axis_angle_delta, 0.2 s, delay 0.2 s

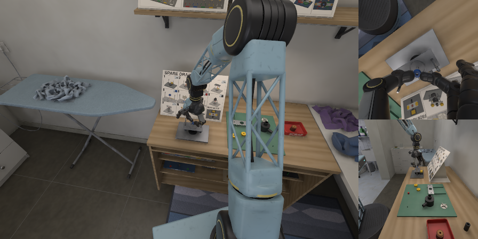R 688 -68 895, 0 0 -100, 86 51 0, 11, tips 0 -20 159, 30 100 174, 0 13 160, -30 100 174. Camera 19 184 1638, 68 -17 -71, -24 -97 0

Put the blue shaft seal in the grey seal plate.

position: 0.0 -0.1 -1.5; gripper: 0.0; thumb: 0.0 0.4 -0.3; index: 0.0 0.0 0.0; middle: 0.0 -0.6 -0.3; ring: 0.0 0.0 0.0
